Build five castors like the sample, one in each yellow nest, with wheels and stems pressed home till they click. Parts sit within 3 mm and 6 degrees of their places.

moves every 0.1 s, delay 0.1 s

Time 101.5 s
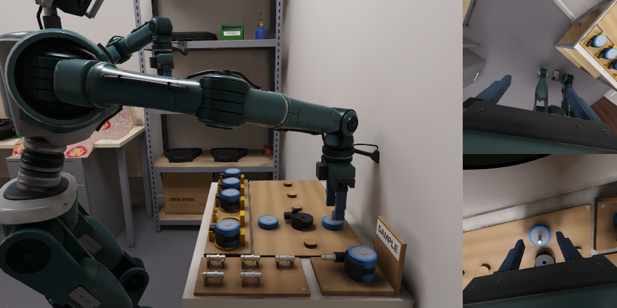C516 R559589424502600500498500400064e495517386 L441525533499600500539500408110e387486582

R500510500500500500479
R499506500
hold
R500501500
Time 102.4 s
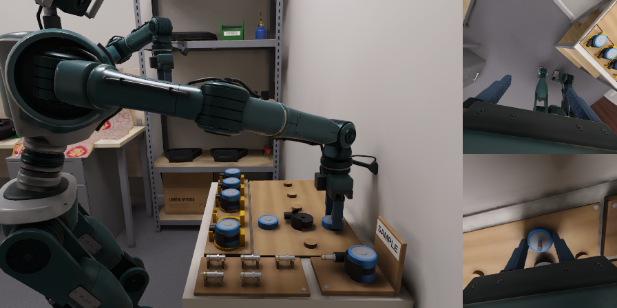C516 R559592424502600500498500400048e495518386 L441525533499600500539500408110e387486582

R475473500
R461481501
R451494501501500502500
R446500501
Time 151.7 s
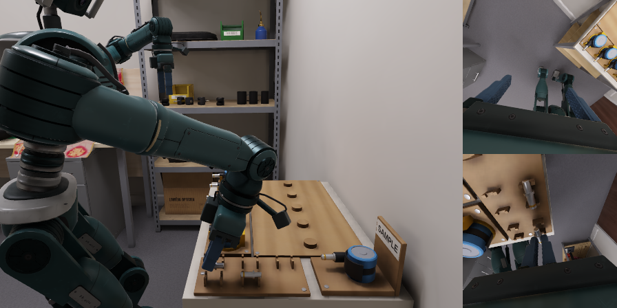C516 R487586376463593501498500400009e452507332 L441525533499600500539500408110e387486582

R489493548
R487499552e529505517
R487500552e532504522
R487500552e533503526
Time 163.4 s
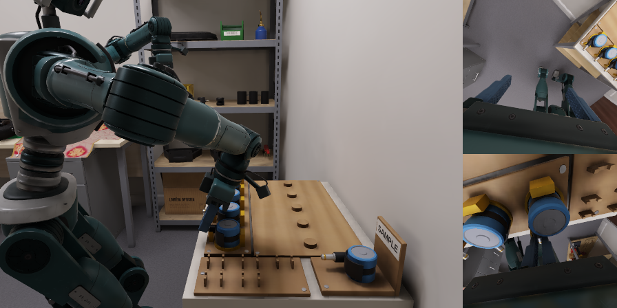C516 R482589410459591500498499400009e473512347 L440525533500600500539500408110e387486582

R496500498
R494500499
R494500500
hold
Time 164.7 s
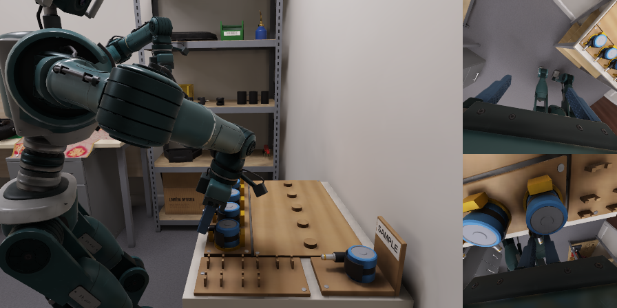C516 R481589410463593500499500400017e472512345 L441525533499600500539500408110e387486582

R498493500
R497484501
R496471503500500499500
R498460508500500497540
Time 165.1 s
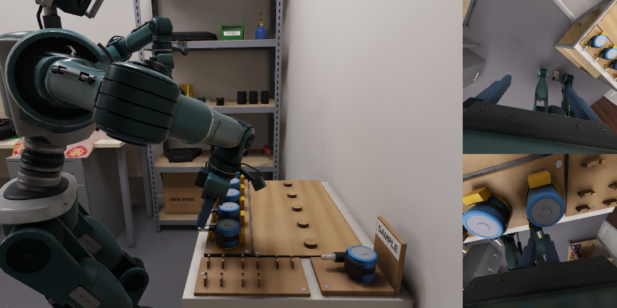C516 R480584410463593500499500400017e471511344 L441525533499600500539500408110e387486582

R506455516500500494540
R515454522500500492540e512487510
R519456525500500491540e516484516 Le500500500
R519458525500500490540
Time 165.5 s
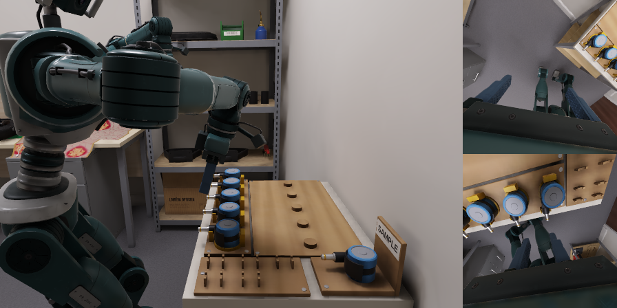C516 R486562419475597500498500400048e474505347 L441525533499600500539500408110e387486582

R516464522500500492540
R513471518500500493540
R509480512500500495540
R506488507500500497535
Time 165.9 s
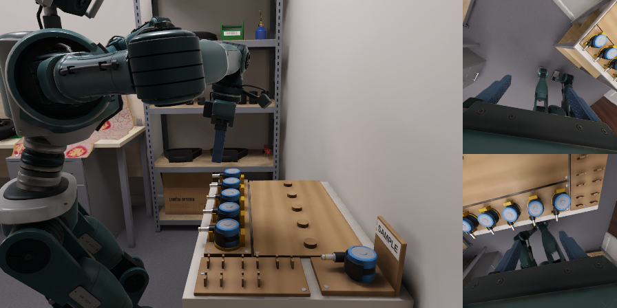C516 R491550426485599500498499400079e479501352 L441525533499600500539500408110e387486582

R503495503
R501499501
hold
R500500500
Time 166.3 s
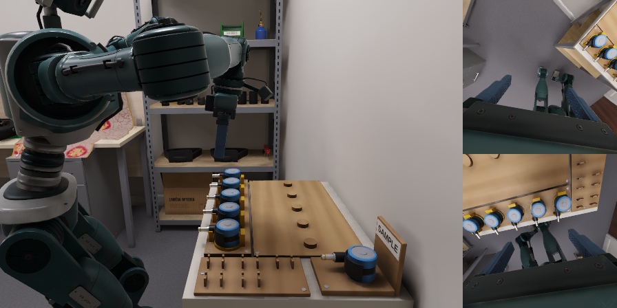C516 R492548427487599500498499400110e480500354 L441525533499600500539500408110e387486582

hold
hold
hold
hold
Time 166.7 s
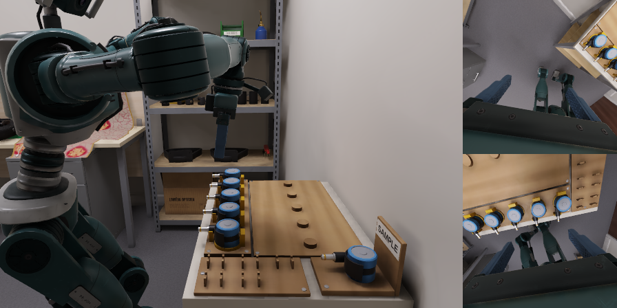C516 R492548427487599500498499400110e480500354 L441525533499600500539500408110e387486582

hold
hold
hold
hold
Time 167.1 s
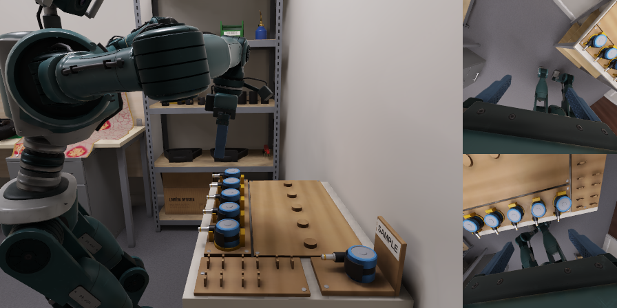C516 R492548427487599500498499400110e480500354 L441525533499600500539500408110e387486582

done
